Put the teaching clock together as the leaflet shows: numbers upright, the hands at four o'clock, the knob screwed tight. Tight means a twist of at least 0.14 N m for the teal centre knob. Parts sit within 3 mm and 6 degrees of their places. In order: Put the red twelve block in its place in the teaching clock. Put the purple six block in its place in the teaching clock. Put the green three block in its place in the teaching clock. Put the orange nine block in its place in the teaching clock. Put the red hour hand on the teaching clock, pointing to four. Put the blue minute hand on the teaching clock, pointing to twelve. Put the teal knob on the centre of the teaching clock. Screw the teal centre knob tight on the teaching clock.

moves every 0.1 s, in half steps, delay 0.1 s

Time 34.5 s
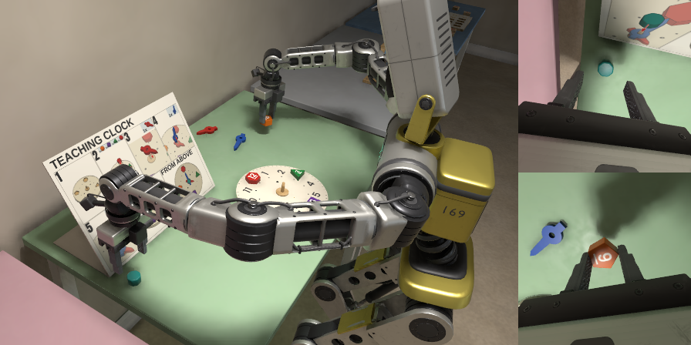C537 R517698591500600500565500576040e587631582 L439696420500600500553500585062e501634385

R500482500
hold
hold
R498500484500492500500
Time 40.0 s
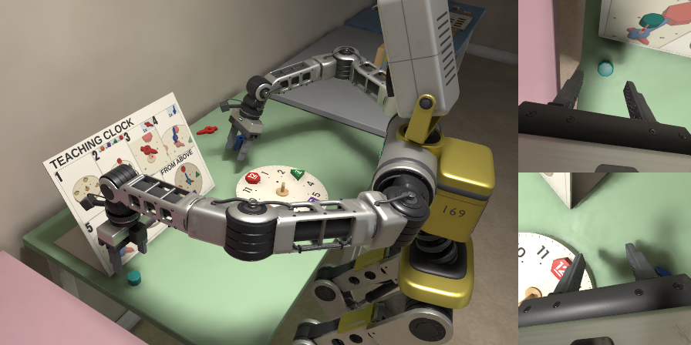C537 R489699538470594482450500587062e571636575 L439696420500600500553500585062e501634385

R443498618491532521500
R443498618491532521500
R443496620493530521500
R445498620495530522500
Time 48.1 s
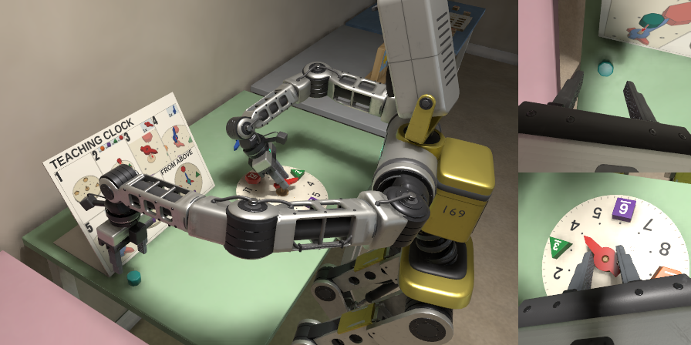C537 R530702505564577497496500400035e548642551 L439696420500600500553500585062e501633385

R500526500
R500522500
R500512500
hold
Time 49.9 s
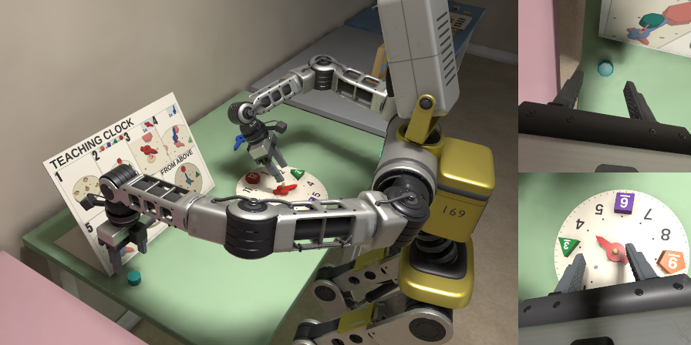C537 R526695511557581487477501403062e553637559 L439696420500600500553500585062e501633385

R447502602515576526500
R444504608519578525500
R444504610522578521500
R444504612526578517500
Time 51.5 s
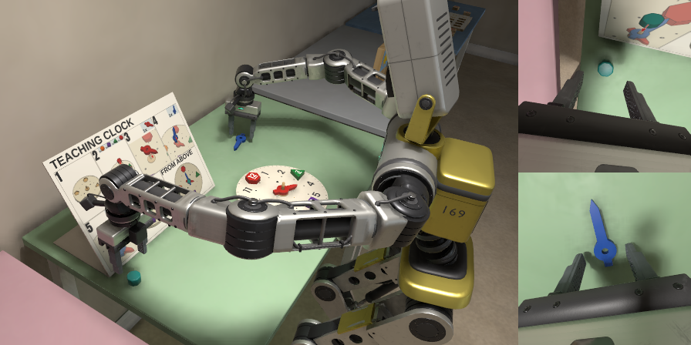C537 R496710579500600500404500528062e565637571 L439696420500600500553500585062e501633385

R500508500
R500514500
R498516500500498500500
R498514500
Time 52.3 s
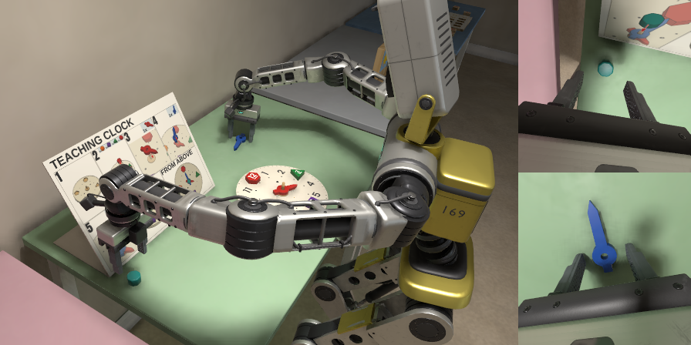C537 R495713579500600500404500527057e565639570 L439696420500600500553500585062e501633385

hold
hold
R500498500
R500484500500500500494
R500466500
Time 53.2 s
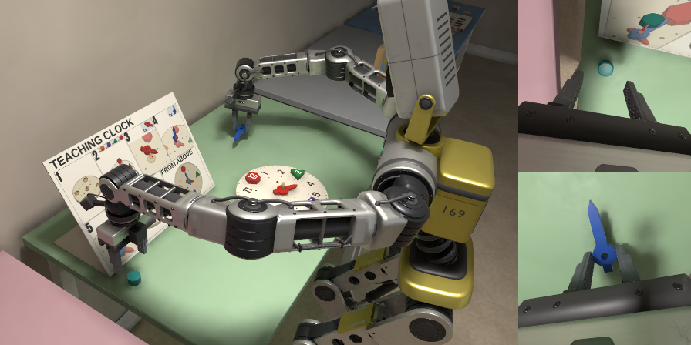C537 R495702579500600500404500527035e566634571 L439696420500600500553500585062e501633385

R500480500
hold
hold
hold
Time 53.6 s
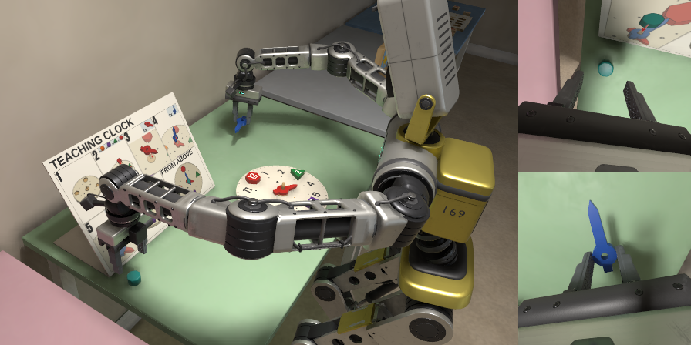C537 R495696579500600500404500527035e567631571 L439696420500600500553500585062e501633385

R506500487500510500500
R514500469500522500500e513486508
R527500443500540500500e523478513
R536500418500558500500e529474514
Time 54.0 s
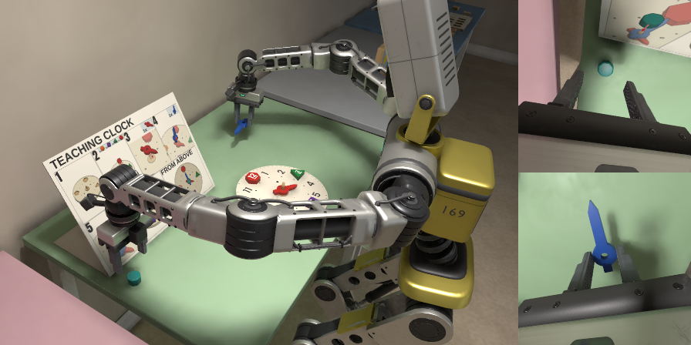C537 R498696572500600500410500543035e570629573 L439696420500600500553500585062e501633385

R545500399500572500500e525472509
R550500387498582500500
R555500384498584500500
R555498384498584498500
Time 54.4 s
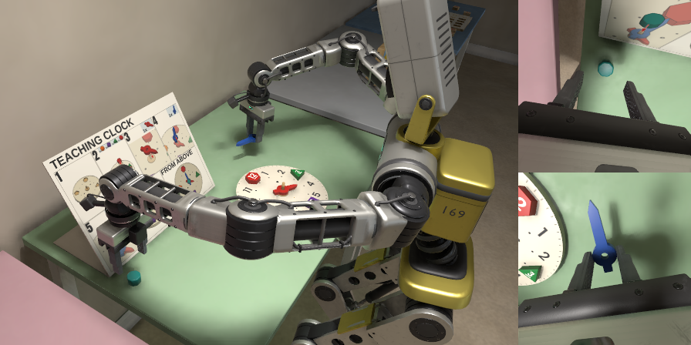C537 R507696551499600500441499581035e574624574 L439697420500600500553500585062e501633385

R553500382498586498500
R551500381500586500500e477466473
R551500385500584500500e470462464
R548500391498580500500
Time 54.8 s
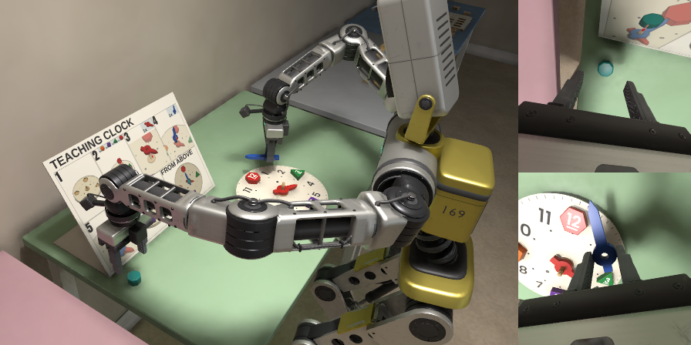C537 R519696526499600501501499600035e572618571 L439696420500600500553500585062e501633385

R542502406498568500500
R533504426498554500500
R520510452498536500500
R511512473500520500500
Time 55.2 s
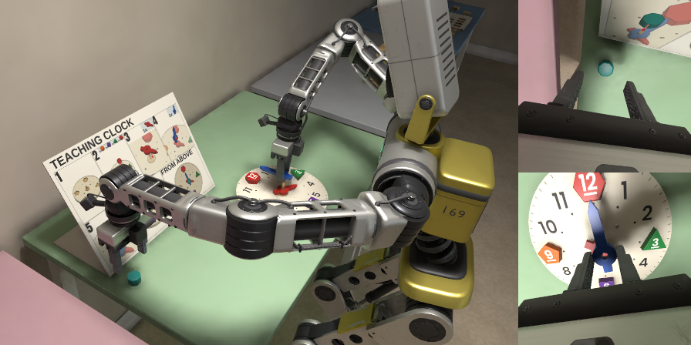C537 R528697506500600500547500588035e563612561 L439696420500600500553500585062e501633385

R505508489500508498500
hold
hold
hold
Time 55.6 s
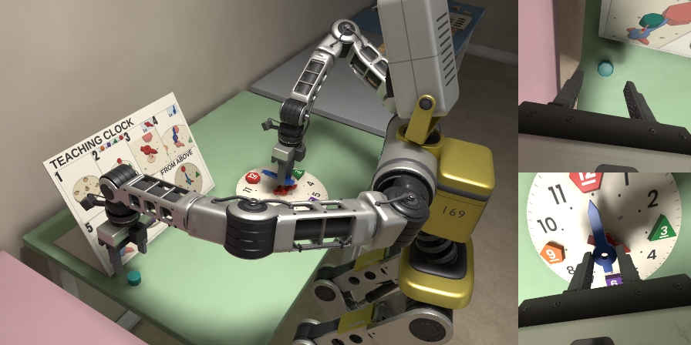C537 R528698505500600500550500586035e562612560 L439696420500600500553500585062e501633385

R498504500
R498510502
R498512502
R500512500
R500516500
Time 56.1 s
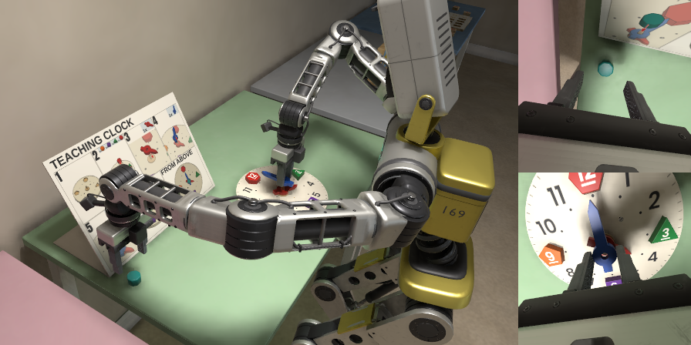C537 R528700505500600500550500586035e562613560 L439696420500600500553500585062e501633385

R500522500
R500522500
R500520500
R500512500
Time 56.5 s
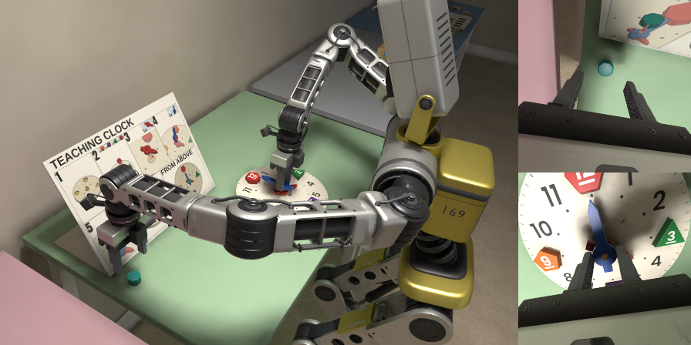C537 R528704505501600500550500586035e560615560 L439696420500600500553500585062e501633385

R500504500500502502500
hold
R500502500500500500500
hold
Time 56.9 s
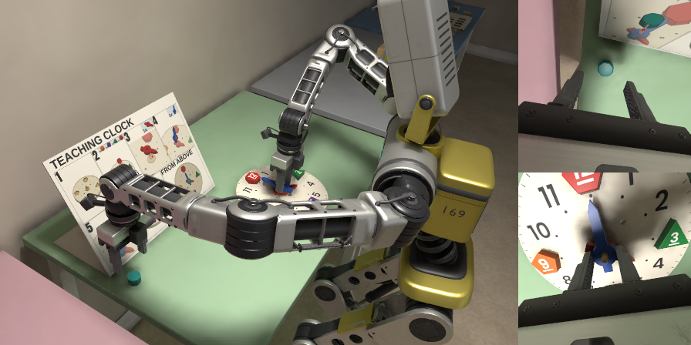C537 R528705505500600500551500586035e560615560 L439696420500600500553500585062e501633385

hold
R500502500500500500527
hold
hold
hold
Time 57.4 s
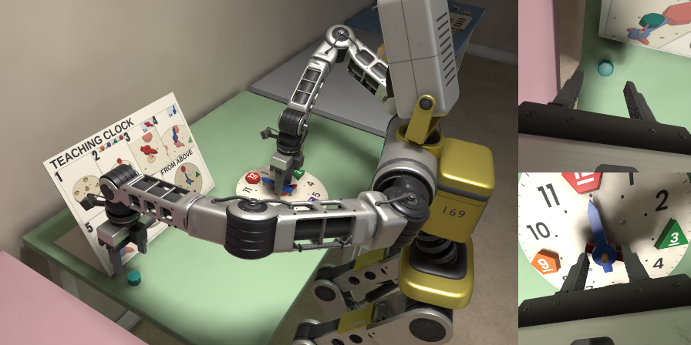C537 R528705505500600500551500586062e560616559 L439697420500600500553500585062e501633385

R500496500 L500504500
R501480504 L500522500
R504462513e525476513 L500542500
R517452544e552474535 L500548500
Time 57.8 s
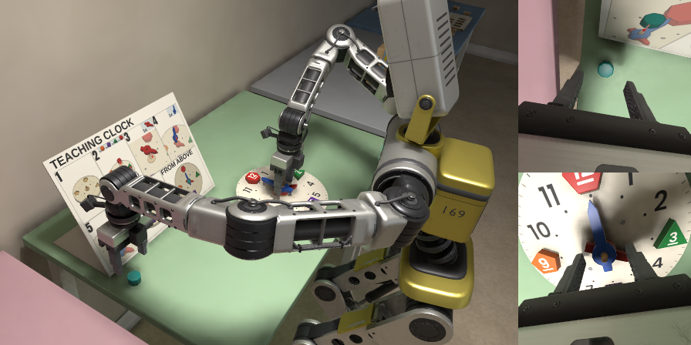C537 R528704505500600500551500586062e560615560 L439698420500600500553500585062e501634385

R530452580e583482559 L500540500
R539464606e606498572 L500522500
R542476614e617528577 L500506500
R543482620e622550572 L500502500
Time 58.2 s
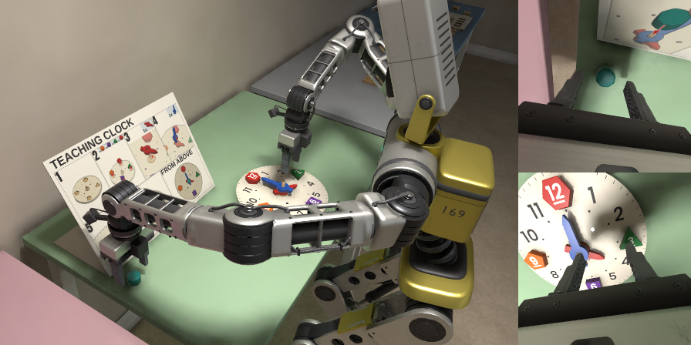C537 R535694524500600500551500586062e584614575 L439707420500600500553500585062e500638386

R545484623e626564560
R545484623e624564542 L500500500
R545484623e612554522
R542482614e596550510
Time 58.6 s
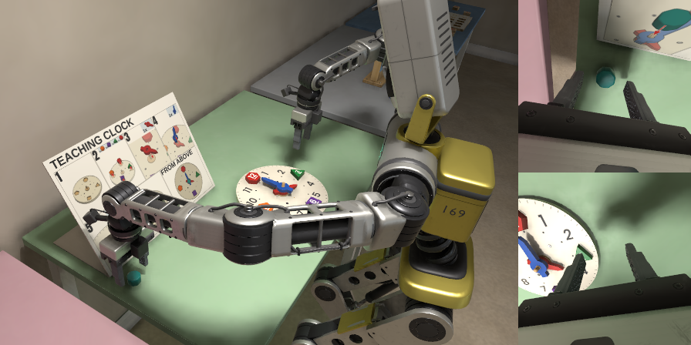C537 R545690550499600499551501586062e611627585 L439707420500600500553500585062e500638386

R538486601e574550503
R527490574
R516494546
R505496523
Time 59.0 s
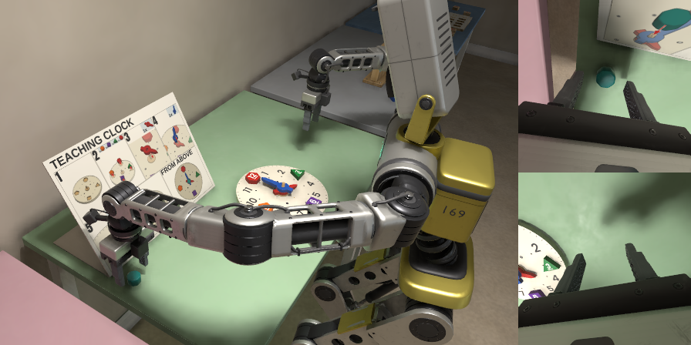C537 R552687567500600499551501586062e622634585 L439707420500600500553500585062e500638386

hold
hold
hold
L502502500500492500500
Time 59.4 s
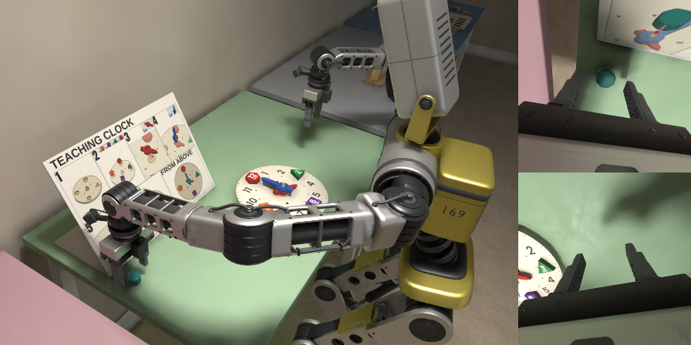C537 R552687570500600500551500586062e623635585 L439707420500600500553500585062e500638386

L502504502500484500500
L502516502500482500500
L502526502500484500500
L502526500500490500500
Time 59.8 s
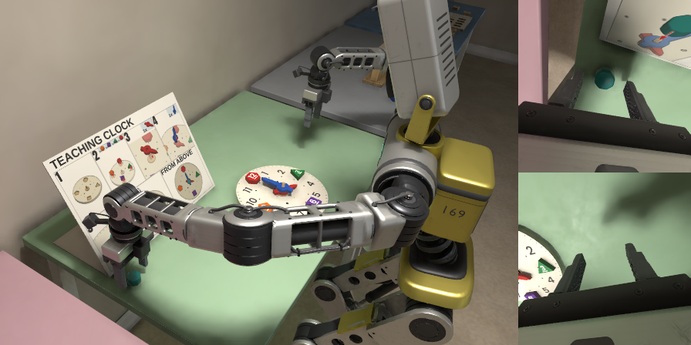C537 R552687570500600500551500586062e623635585 L439709420500600500544500590062e500638386

L500520500
L500512500
hold
hold
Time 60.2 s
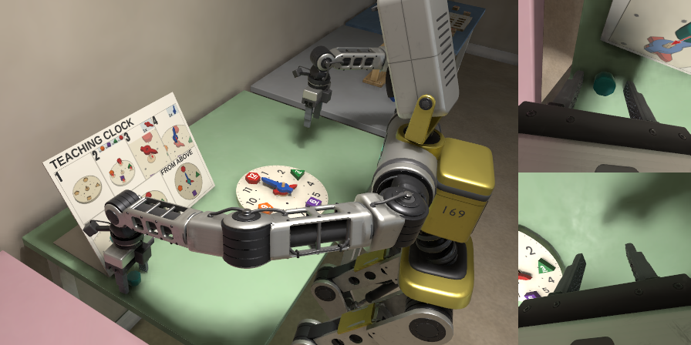C537 R552687570500600500551500586062e623635585 L439713420500600500541500591062e500640386

L500500500500500500463
hold
hold
hold
L500490500
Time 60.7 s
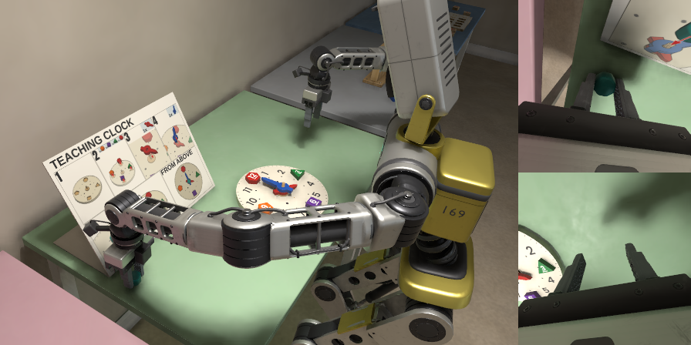C537 R552687570500600500551500586062e623635585 L439713420500600500541500591029e500640386

L500476500500500500496
L500454500
L500432500
L500428500
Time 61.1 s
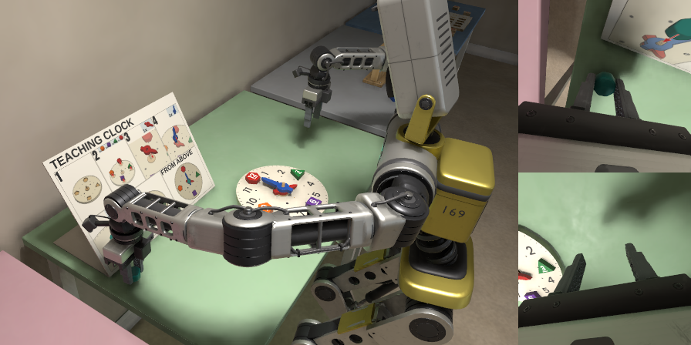C537 R552687570500600500551500586062e623635585 L439708420500600500541500591029e501638385

L500446500
L500470500
hold
hold
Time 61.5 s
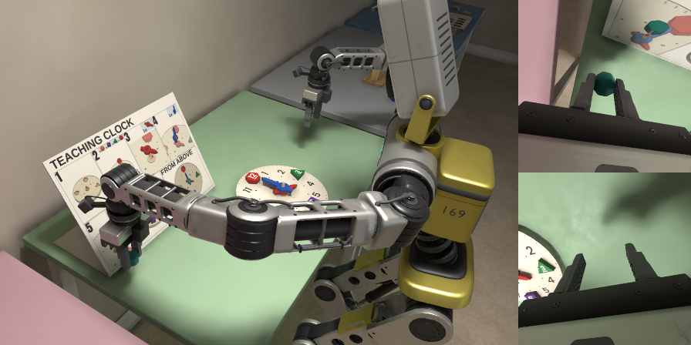C537 R552687570500600500551500586062e623635585 L439696420500600500541500591029e501633385

hold
L513500512500496500500
L529500528500490500500
L550500549500482500500
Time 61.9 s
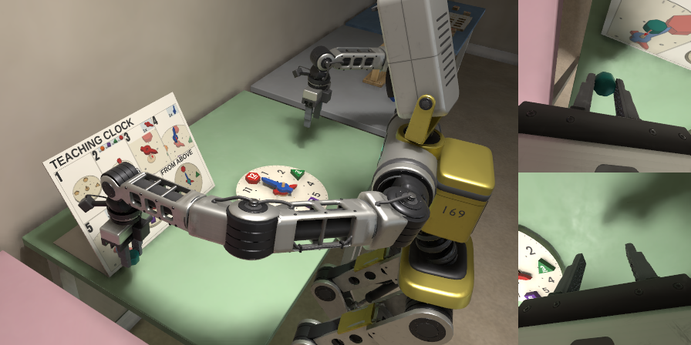C537 R552687570500600500551500586062e623635585 L440696421500600500540500592029e501633384

L570500567500476500500
L581500579500474500500e504480499
L586500583500472500500
L588500586500470498500
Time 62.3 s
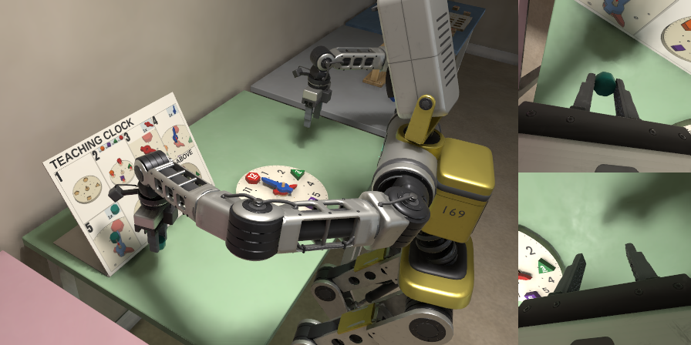C537 R552687570500600500551500586062e623635585 L454695435499600500525500597029e503629382

L588500586500470498500
L588500584500470498500
L588498586500470500500
L588498586500470500500e491480557
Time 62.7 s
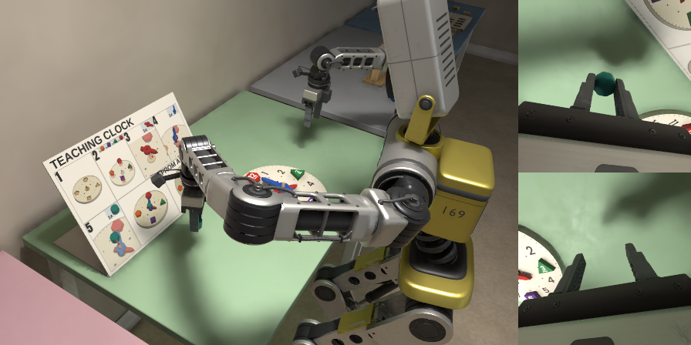C537 R552687570500600500551500586062e623635585 L474696453500600500503500600029e501626388

L588500584500470498500e492482564
L588502584502470498500e495484570
L588500586502470500500
L588500586500470500500
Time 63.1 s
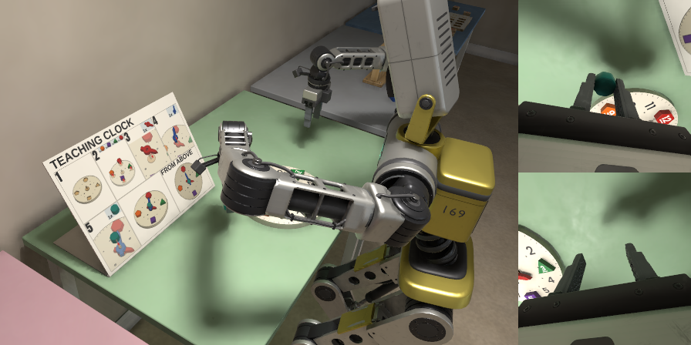C537 R552687570500600500551500586062e623635585 L495696474500600500478500597029e500622407

L588500584500470500500
L586500583500470498500
L584500583500470498500
L577502574502472500500
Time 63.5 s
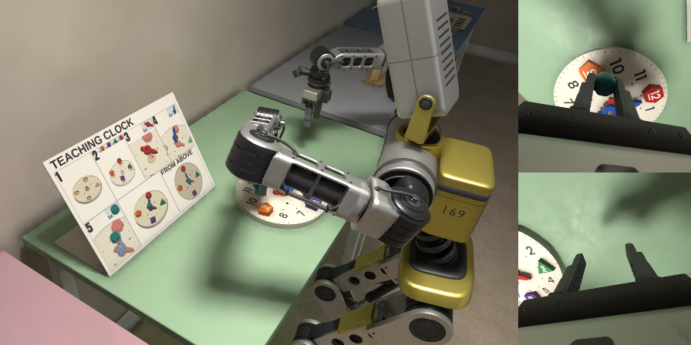C537 R552687570500600500551500586062e623635585 L512695490500600499459500591029e502620422

L567504563502478500500
L543508542500486500500
L523512523500492500500
L509508509
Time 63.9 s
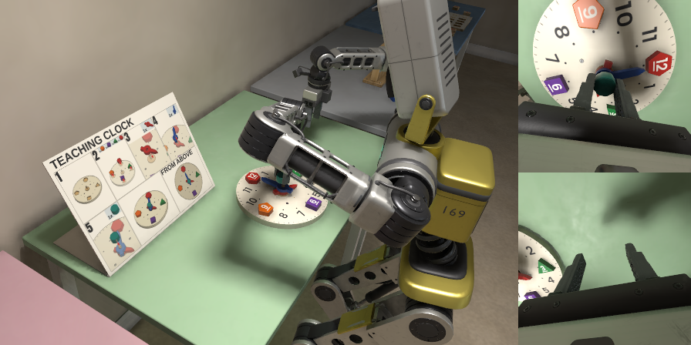C537 R552687570500600500551500586062e623635585 L527697504500600499444501583029e507621439

hold
L500500500
hold
L500502500
L500504502
L500506502
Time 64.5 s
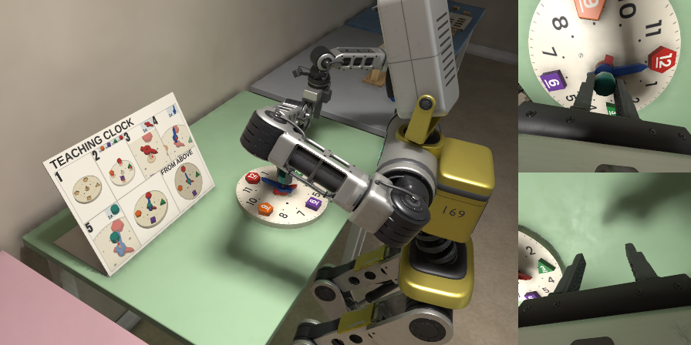C537 R552687570500600500551500586062e623635585 L528698505500600500443500582029e507621439

L500508500
L500510500
L502510500
L500508500
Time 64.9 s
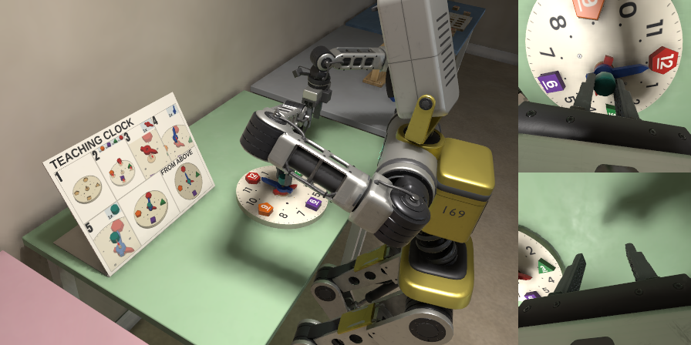C537 R552687570500600500551500586062e623635585 L528700505500600500443500582029e507622440

hold
hold
L500506500500520500500
L500506500500544500500
L500506500500572500500
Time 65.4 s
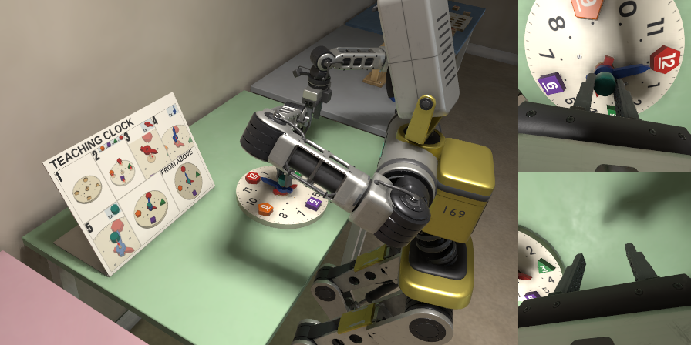C537 R553687570500600500551500586062e623635585 L528700505500600500448500586029e507622440

L500506500500596500500
L500506500500610498500
L500506500500612500500
L500506500500612500500
